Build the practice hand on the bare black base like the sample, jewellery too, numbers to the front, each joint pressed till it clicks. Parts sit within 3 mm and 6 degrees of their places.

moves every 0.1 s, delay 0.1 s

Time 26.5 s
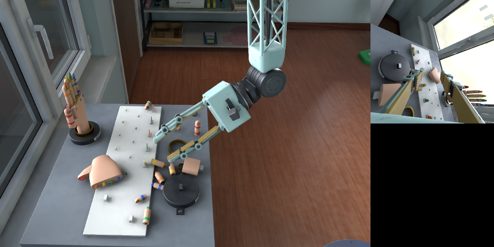C543 R489655396417547469444428540059e549497429

R512510494483523489500
R515511496483523489500
R518511497483524490500
R521512499484525491500
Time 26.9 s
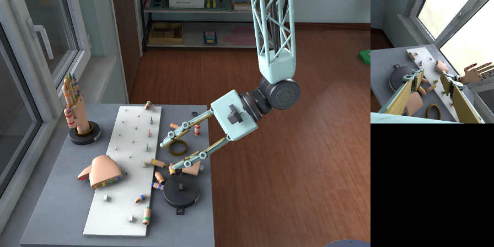C543 R495659394417554483454452575059e543498420

R523512501485526491500
R526512503486526492500
R528512506487527493500
R529513509488526494500
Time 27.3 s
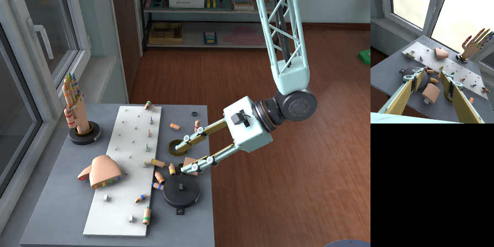C543 R505663394421561499481478596059e538500411

R526510510491523495500
R520508510494518496500
R514507507496513497500
R509505506498509498500
